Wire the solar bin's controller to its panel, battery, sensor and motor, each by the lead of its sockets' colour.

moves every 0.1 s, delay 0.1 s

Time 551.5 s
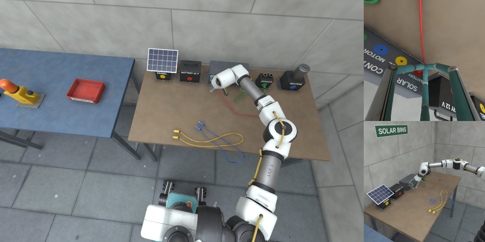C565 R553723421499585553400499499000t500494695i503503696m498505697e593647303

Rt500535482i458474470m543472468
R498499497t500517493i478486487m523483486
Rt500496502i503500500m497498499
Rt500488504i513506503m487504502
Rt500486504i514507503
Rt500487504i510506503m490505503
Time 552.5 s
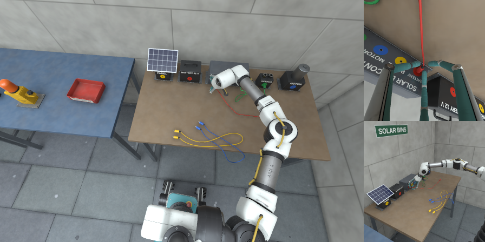C565 R553723420499585553400499499025t500481700i516509700m484509700e594647303

R499495496m499501500
R499489493t500499500
R501481487500501500500t500496500i503502500m497502500
R505473480500503500500
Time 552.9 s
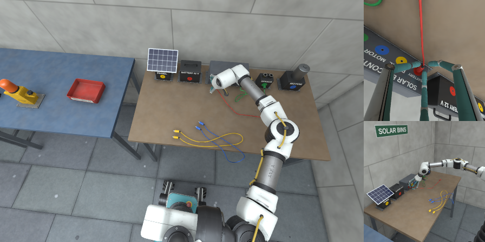C565 R553722419499585553400500499026t500481700i516509700m483510700e594647302

R515472474500508500500e520477485
R527480470500514499500
R537489469500520499500
R543497470501523499500
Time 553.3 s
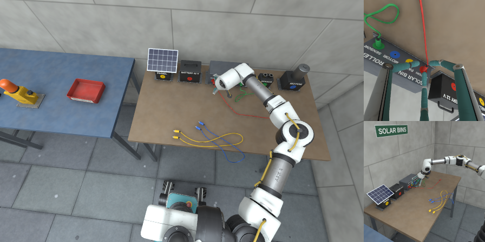C565 R559714411505585553400500509032t500477700i519511700m481511700e601639297

R546499471501525499500
R547501472501525499500
R547501473500525499500
R546501473500525499500e512494488
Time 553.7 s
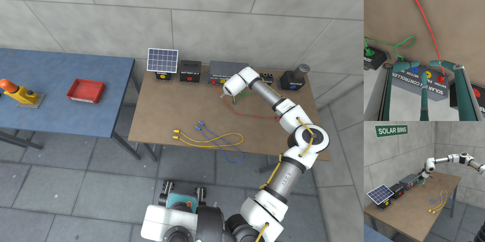C565 R576714401520584551407500536032t500477700i519511700m481511700e607635291

R547501473500525499500e511493488
R547501473500525498500
R547501473500525499500
R547501474500524499500
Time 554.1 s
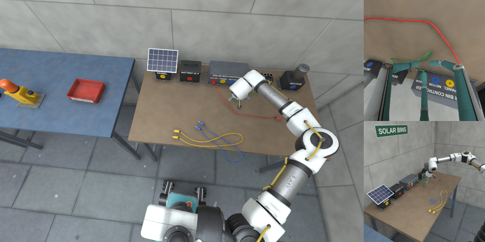C565 R593715393534583543421501561032t500477700i519511700m481511700e612633287

R544502475501523499500e517523489
R539502477501521499500e521545488
R537502479500520499500e521562488
R540501479500520498500e516568489
